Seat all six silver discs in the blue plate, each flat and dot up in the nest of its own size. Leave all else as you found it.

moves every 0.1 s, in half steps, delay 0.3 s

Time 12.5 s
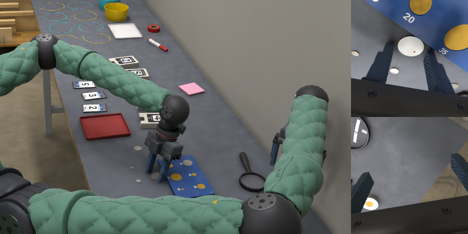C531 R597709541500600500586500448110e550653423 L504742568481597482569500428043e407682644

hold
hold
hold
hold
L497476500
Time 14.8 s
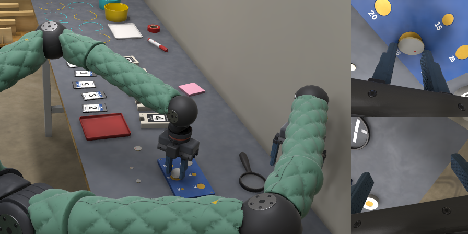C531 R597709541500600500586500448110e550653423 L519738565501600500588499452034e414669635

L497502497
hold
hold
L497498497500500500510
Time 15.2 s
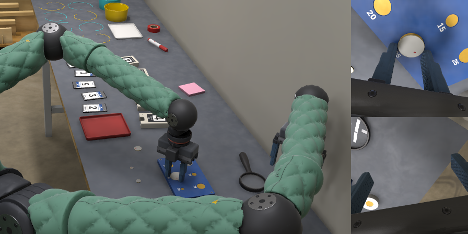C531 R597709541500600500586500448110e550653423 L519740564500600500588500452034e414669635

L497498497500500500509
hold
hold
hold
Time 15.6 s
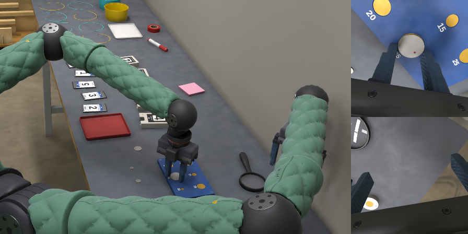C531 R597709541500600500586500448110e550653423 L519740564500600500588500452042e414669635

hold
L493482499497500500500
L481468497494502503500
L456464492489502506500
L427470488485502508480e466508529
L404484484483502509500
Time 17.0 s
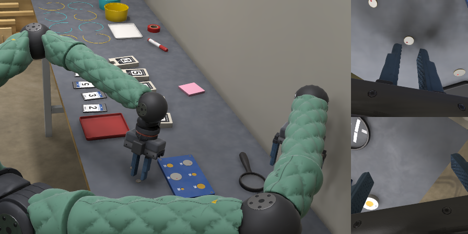C531 R597709541500600500586500448110e550653423 L491739560488597480586500449023e398678649

hold
L497502500499500501500
L497508500
L499510499
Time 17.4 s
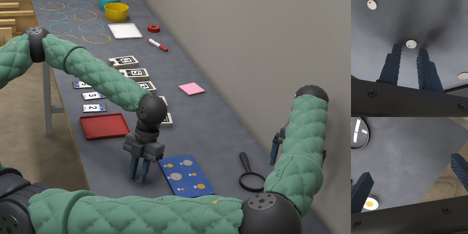C531 R597709541500600500586500448110e550653423 L491741560487597478586500448023e398679649

hold
hold
L496498499500500500488
hold
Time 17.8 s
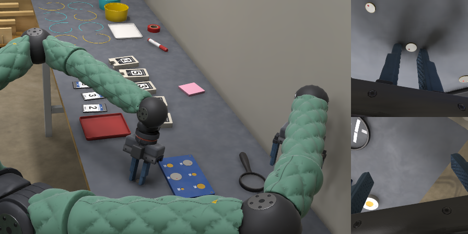C531 R597709541500600500586500448110e550653423 L491742560486596477586500448023e399680649

hold
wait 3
L503482500503500497500e511488491
L513466504506500497500
L540456509508500494500
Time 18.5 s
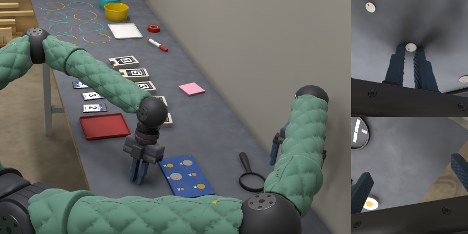C531 R597709541500600500586500448110e550653423 L491742560486596477586500448014e398680649

L569462516511500494500
L590474522512500492500
L600484526514500491500
L603492529514500491500e568490448
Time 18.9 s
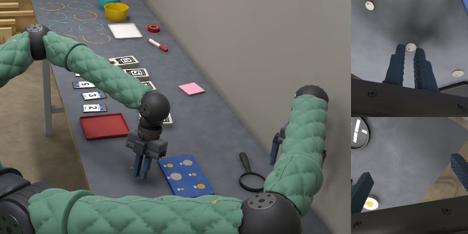C531 R597709541500600500586500448110e550653423 L497736561489598481586500448014e403674645

L605496527515500492500
L592504524514500491500
L579510520514500491500
L550516516511500491500
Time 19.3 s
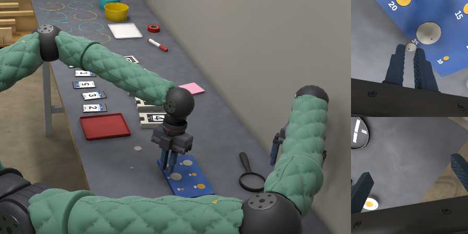C531 R597709541500600500586500448110e550653423 L520734567494599491586501448014e414671635

L526518507510500492500
L506512503
hold
hold
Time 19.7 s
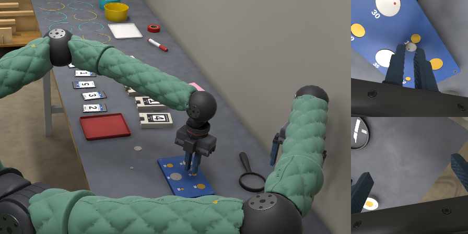C531 R597709541500600500586500448110e550653423 L532737569498600498586500448014e421672630

hold
L497504500
L496510499
L496508496
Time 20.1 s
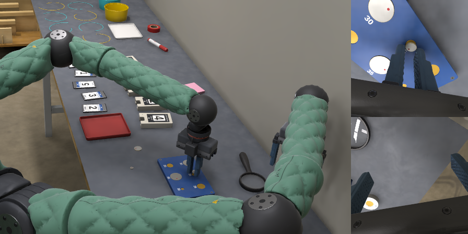C531 R597709541500600500586500448110e550653423 L533738569500600499586500448014e421672630

L496502496
hold
hold
hold
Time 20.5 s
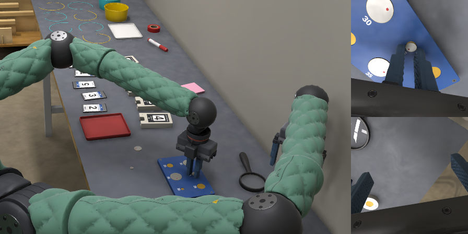C531 R597709541500600500586500448110e550653423 L533740569500600499586500448014e421673630

L497498497500500500510
L497498497500500500509
hold
L496498499
hold
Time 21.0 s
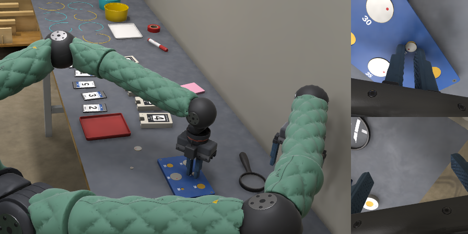C531 R597709541500600500586500448110e550653423 L533740569500600500586500448024e421673630

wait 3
L492484500499500501500e505498494
L482470500497500503500
L456464504494500503500
L430472506490500505495
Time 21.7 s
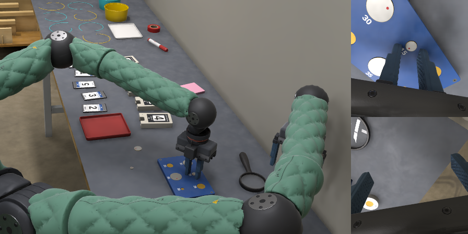C531 R597709541500600500586500448110e550653423 L532739569499600499586500448023e421672630

L409480512488500505500
L401490511488500508500e440512548
L399494511489500506500e439512547
L398496508489500506500e437516546
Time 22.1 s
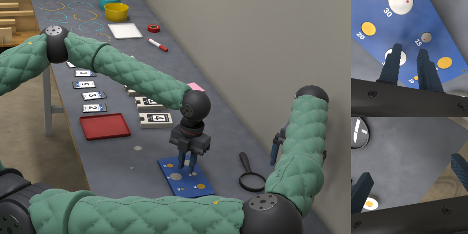C531 R597709541500600500586500448110e550653423 L520734571497600494586500448020e412671637

L397502510488500508500e433522547
L400508509488500508500
L411516509488500508500
L430526506490500508500
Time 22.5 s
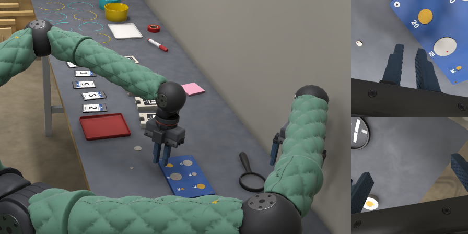C531 R597709541500600500586500448110e550653423 L500734573492599486586499448018e397672648

L456528504492500506500
L480522501493500505500
L493512499
hold
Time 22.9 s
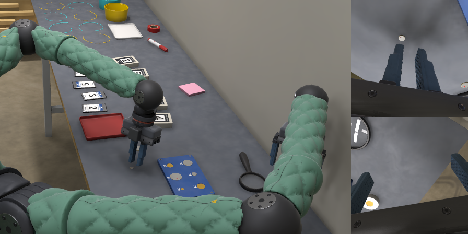C531 R597709541500600500586500448110e550653423 L486739575488597480586500448018e387677655

hold
L496502499
L496510499
hold
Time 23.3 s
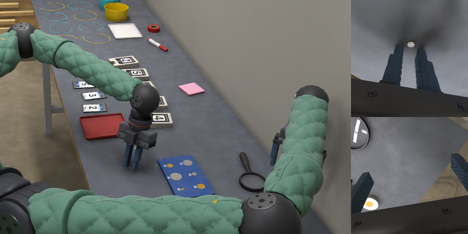C531 R597709541500600500586500448110e550653423 L485741575487597478586500448018e386679655

L499504499
hold
L497498500500498500490
hold
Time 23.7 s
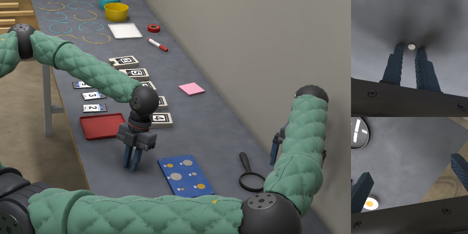C531 R597709541500600500586500448110e550653423 L485742575487597478586500448018e386680655

hold
hold
L499498499
hold
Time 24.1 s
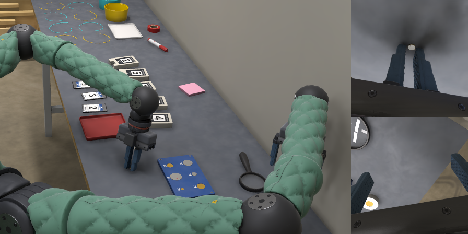C531 R597709541500600500586500448110e550653423 L485742575487597478586500449009e386680656

L499498499500500500497
L497498500500500500506
hold
hold
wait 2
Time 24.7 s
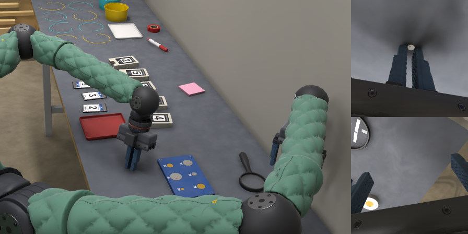C531 R597709541500600500586500448110e550653423 L485742575487597478586500449009e386680656

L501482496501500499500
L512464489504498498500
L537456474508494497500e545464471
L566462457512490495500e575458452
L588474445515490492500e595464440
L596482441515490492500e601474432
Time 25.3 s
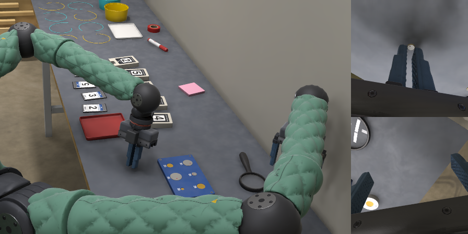C531 R597709541500600500586500448110e550653423 L488737573488597480587500451009e389676653

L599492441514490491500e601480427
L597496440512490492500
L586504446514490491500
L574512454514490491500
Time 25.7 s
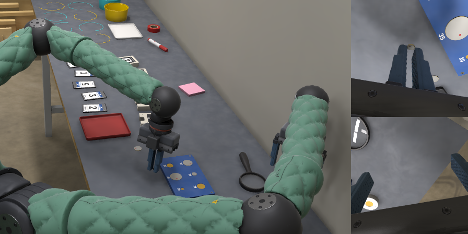C531 R597709541500600500586500448110e550653423 L508734561494599489590501457009e408668640

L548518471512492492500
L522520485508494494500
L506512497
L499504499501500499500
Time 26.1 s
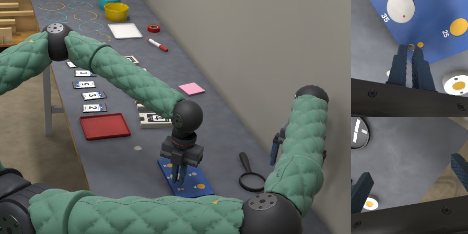C531 R597709541500600500586500448110e550653423 L523736552499600498593501463009e422666627

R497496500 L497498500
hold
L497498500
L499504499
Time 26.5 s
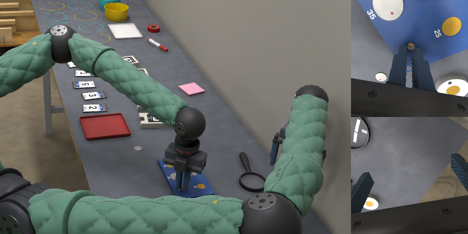C531 R597709541500600500586500448110e550653423 L524738551500600500593500464009e423666626

L499508499e511510494
L497506497
R497496497 L496500496
hold
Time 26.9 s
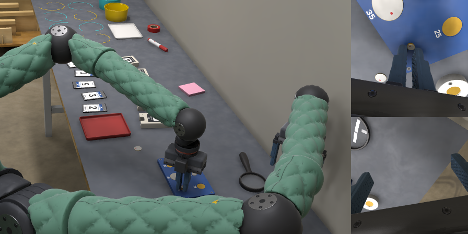C531 R597709541500600500586500448110e550653423 L524740551500600500593500464009e423666626

hold
hold
L497498500500500500510
L497498500500500500509
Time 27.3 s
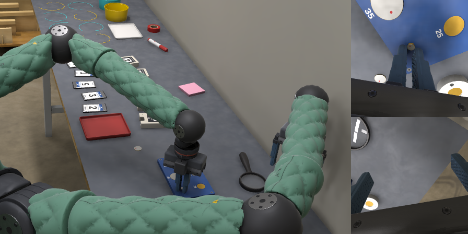C531 R597709541500600500586500448110e550653423 L524740551500600500593500464009e423666626

R496496499
hold
L497498497
hold
hold
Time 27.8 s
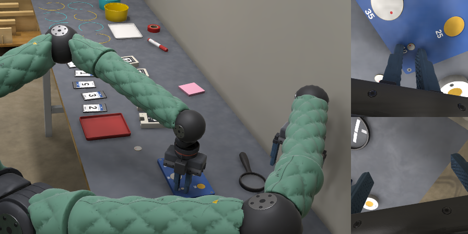C531 R597709541500600500586500448110e550653423 L524740550500600500593500464018e423666626

L494480495496496502500
L485464487490494502500
L463462467483490504500
L442474445479486505510e488516516
L434490435476482505500
L440502441476484505500
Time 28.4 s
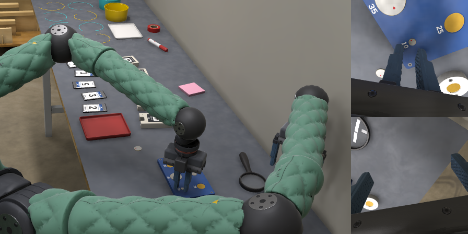C531 R597709541500600500586500448110e550653423 L521735548499600494595499468018e421666628

L460514461481486507500
L479518478485490505500
L492512490
L497504497496498502500
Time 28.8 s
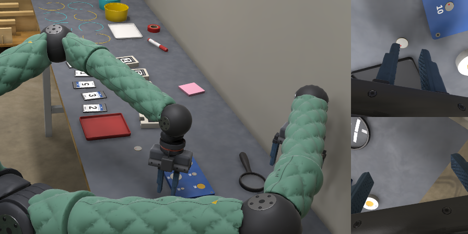C531 R597709541500600500586500448110e550653423 L510735537496598480597499478028e418671632

hold
hold
L496508499
L497518500
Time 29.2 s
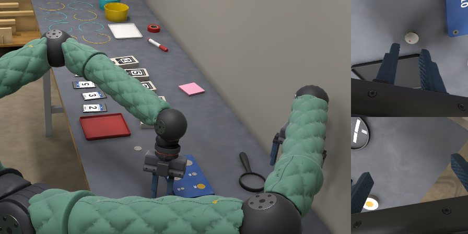C531 R597709541500600500586500448110e550653423 L509738536495597474598500481028e418674634

L497522500
L497516500
L496510499
hold
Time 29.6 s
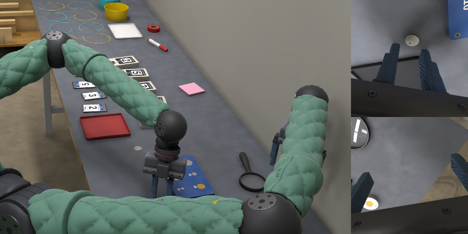C531 R597709541500600500586500448110e550653423 L509741536495597474598500481028e418676634

L499498499
L499498499500500500488
hold
hold
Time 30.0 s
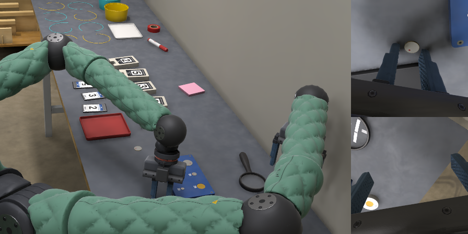C531 R597709541500600500586500448110e550653423 L509742536495597474598500481028e418677634

hold
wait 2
L497476500
L497454506501502499500e498480496
L502450534506504497500
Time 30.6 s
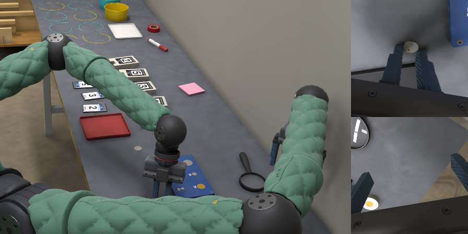C531 R597709541500600500586500448110e550653423 L509742536495597474598500481019e418677634

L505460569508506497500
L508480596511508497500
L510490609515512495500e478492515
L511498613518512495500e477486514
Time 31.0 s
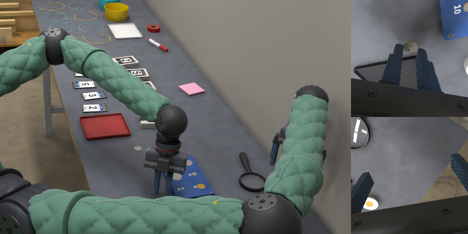C531 R597709541500600500586500448110e550653423 L510734545496598478598499478019e414672635

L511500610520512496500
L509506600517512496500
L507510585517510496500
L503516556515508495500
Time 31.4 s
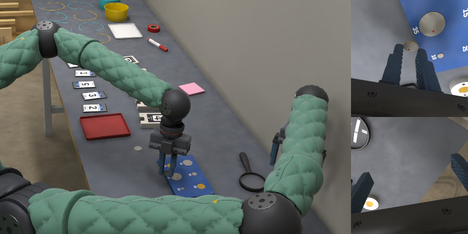C531 R597709541500600500586500448110e550653423 L513734568498600490595499470019e408668640

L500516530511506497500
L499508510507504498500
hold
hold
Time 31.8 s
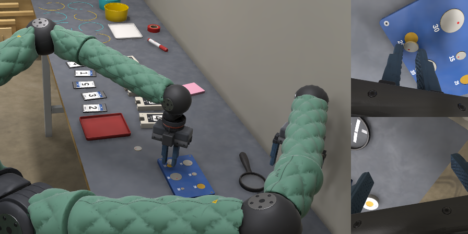C531 R597709541500600500586500448110e550653423 L514738578500600499594500465019e405668642

hold
L496506499
L497512497
L497510497
L497502494
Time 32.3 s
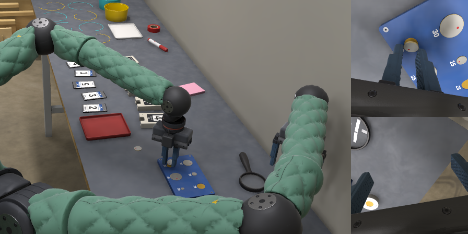C531 R597709541500600500586500448110e550653423 L515738578500600500593500464019e405668641

hold
L497500497
hold
hold
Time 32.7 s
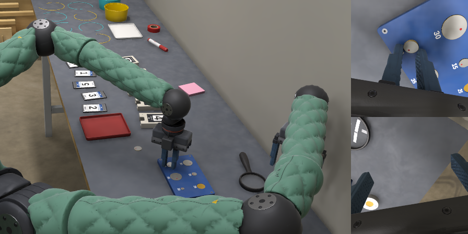C531 R597709541500600500586500448110e550653423 L514740578500600500593500464019e406669641

L497498497500502500510
L497498497500502500509
hold
hold
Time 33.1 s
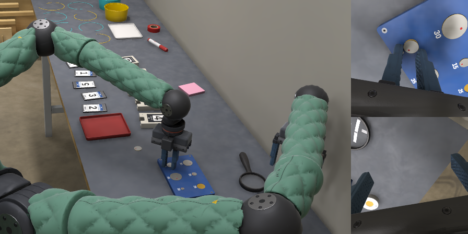C531 R597709541500600500586500448110e550653423 L514740578500600500593500464019e406669641

hold
L497498500499498499500
hold
hold
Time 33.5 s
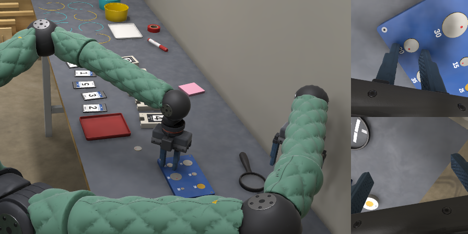C531 R597709541500600500586500448110e550653423 L514740578500600500593500464028e406669641

hold
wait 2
L494484503497502500500e501500499
L486470509496504502500
L467464524492506503500
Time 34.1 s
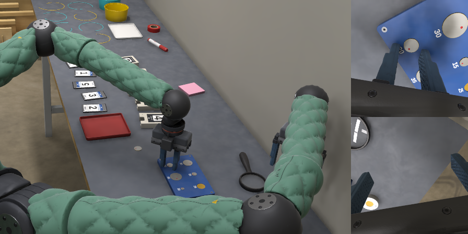C531 R597709541500600500586500448110e550653423 L514740578500600499593500464028e406669642

L448470539489510506505
L435482557486510506500
L428490562486510506500e433528545
L425500562486510506500e433530542
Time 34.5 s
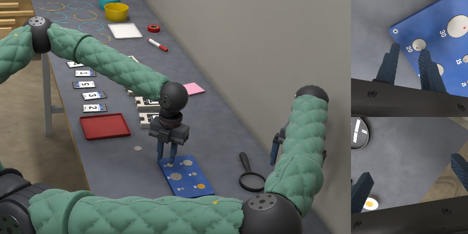C531 R597709541500600500586500448110e550653423 L507734584497600493591500459029e399669646

L427504560486510506500e437532537
L438518551486510506500
L453526541488508508500
L470528524489508506500
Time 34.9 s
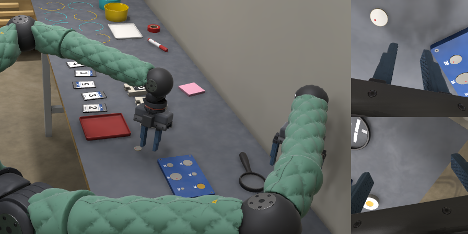C531 R597709541500600500586500448110e550653423 L493735597492598484588500453033e383674655

R499496499 L486520509493506505500
L496510502
hold
L496498499500500500500
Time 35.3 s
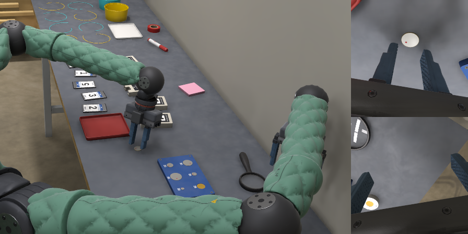C531 R597709541500600500586500448110e550653423 L488740602487597478586500449033e377681659

hold
R496496499
hold
L499502499
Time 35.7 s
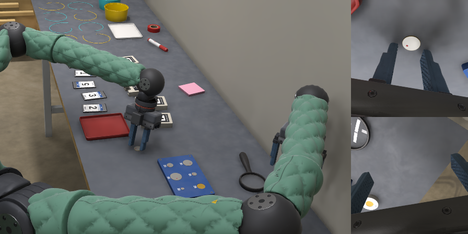C531 R597709541500600500586500448110e550653423 L488740602487597478586500449033e377681659

L499508499
L499510499
hold
L497500500
L497498500499500499488
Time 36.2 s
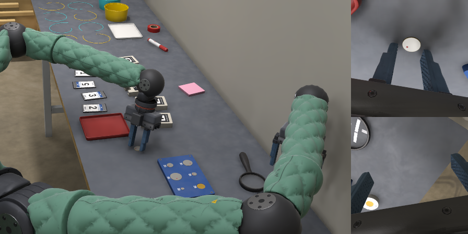C531 R597709541500600500586500448110e550653423 L488742602487597478586500449033e377682659

hold
L497500500500500500500
hold
hold
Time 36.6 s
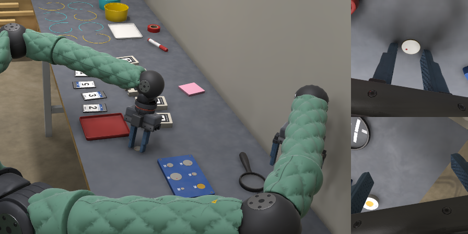C531 R597709541500600500586500448110e550653423 L488742602487596477586499449024e377683660

hold
L503484494501500499500
L511468485503500497500
L532460467506500497500e548472476
L553466448507500495500
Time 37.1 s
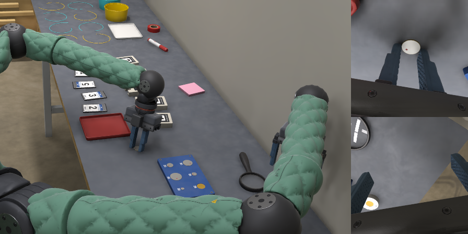C531 R597709541500600500586500448110e550653423 L488742602487597478586500449024e378682659

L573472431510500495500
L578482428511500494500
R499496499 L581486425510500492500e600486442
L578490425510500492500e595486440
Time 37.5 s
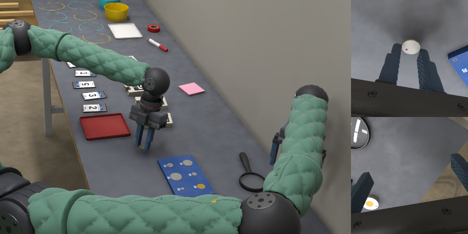C531 R597709541500600500586500448110e550653423 L499735592489598482586500449024e389676653

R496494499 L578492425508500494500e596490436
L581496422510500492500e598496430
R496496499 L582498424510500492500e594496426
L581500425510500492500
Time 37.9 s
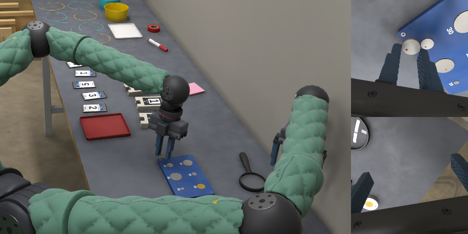C531 R597709541500600500586500448110e550653423 L515734576493599489586500448024e407672641

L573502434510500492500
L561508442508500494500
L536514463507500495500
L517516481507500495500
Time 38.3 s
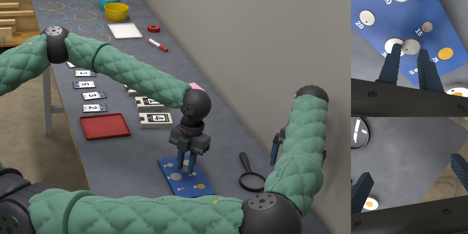C531 R597709541500600500586500448110e550653423 L532734561497600495586500448024e423670627

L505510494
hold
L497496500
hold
